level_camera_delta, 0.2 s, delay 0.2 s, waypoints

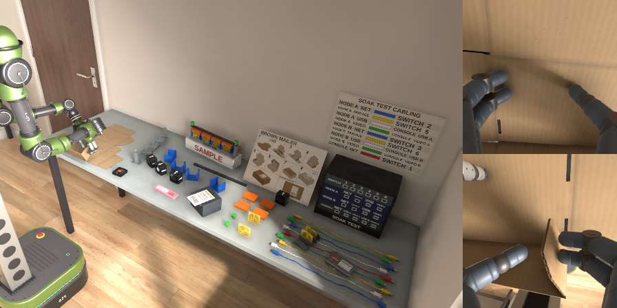R -767 1093 1660, -22 97 12, 86 25 -45, 32, tips 0 -22 128, 12 28 130, -12 26 131. L -843 1124 1798, 0 100 1, 87 0 -49, 71, tips 0 44 145, 12 -46 146, -12 -41 146. Base. Camera 1143, 4 54 84, 100 -7 0

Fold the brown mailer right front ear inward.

R461503497504481511469t500516494i500485496m500483495 L494514498499501502501t500498501i500507501m500486501 B500500500
